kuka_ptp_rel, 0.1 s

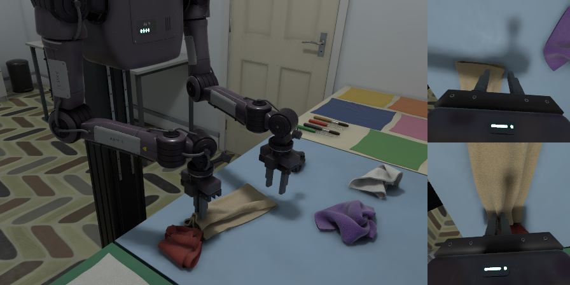R joints -7 4 -18 97 -43 -88 -21, 364 -85 823, 0 0 -100, 99 -15 0, 8. L joints 8 -2 -17 84 21 -92 75, 479 130 846, 0 0 -100, 98 -19 0, 40. Torso joints 860. Base. Camera 853 -688 1425, -53 72 -45, 80 60 2

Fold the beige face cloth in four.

R: PTP_REL {A1 -0.03, A2 -1.46, A3 1.31, A4 0.93, A5 -0.53, A6 -1.77, A7 -0.97}
R: GRIP(5.1)
